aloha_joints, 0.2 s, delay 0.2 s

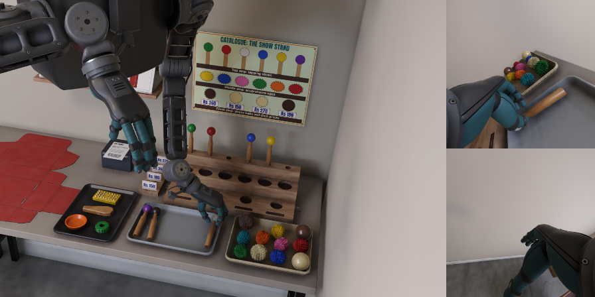R joints 94 68 -76 139 -110 89 -110, 422 -201 668, 0 0 -100, 100 0 0, 96, tips 15 -12 123, 21 106 124, 4 106 125, -13 107 122. L joints -39 19 -25 82 109 49 -61, 131 305 43, 6 16 -99, -80 -58 -15, 18, tips 15 -30 124, 24 -63 125, 6 -64 125, -10 -40 66. Torso joints 659. Base. Camera 1092 -641 1170, -60 60 -53, 68 73 7
[-0.686, 0.324, -0.442, 1.426, 1.909, 0.861, -1.062, 0.19, 0.015, -0.030, 0.124, 0.024, -0.063, 0.125, 0.006, -0.064, 0.125, -0.010, -0.040, 0.066, 1.641, 1.179, -1.319, 2.432, -1.924, 1.547, -1.912, 1.00, 0.015, -0.012, 0.123, 0.021, 0.106, 0.124, 0.004, 0.106, 0.125, -0.013, 0.107, 0.122, 0.659, 0.000, 0.000, 0.000]

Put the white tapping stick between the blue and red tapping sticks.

[-0.652, 0.302, -0.458, 1.344, 1.869, 0.853, -1.007, 0.19, 0.015, -0.030, 0.124, 0.023, -0.063, 0.125, 0.006, -0.064, 0.125, -0.010, -0.040, 0.066, 1.641, 1.179, -1.319, 2.432, -1.924, 1.547, -1.913, 1.00, 0.015, -0.012, 0.123, 0.021, 0.106, 0.124, 0.004, 0.106, 0.125, -0.013, 0.107, 0.122, 0.659, 0.000, 0.000, 0.000]
